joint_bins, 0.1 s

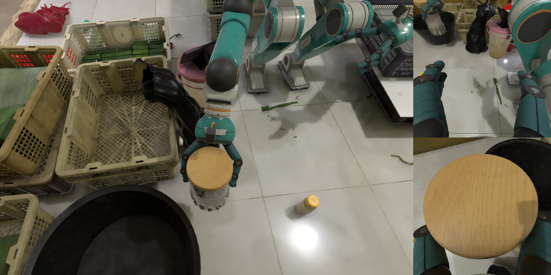R joints 48 8 30 97 3 -55 88, 623 -398 301, 68 -19 -70, -27 -96 0, 91, tips 0 -55 146, 12 53 147, -12 53 147. L joints 25 55 -27 127 83 -40 20, 301 65 365, 0 -87 -50, -100 2 -3, 126, tips 0 75 145, 12 -74 147, -12 -74 147. Torso joints 93. Camera 825 -425 800, -53 5 -85, 11 99 -1

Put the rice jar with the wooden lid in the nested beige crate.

126 134 134 133 136 122 126 154 128 128 128 128 128 128 128 128 128 128 128 128 128 128 128 128 255 128 128 128 128 128 128 128 128 128 128
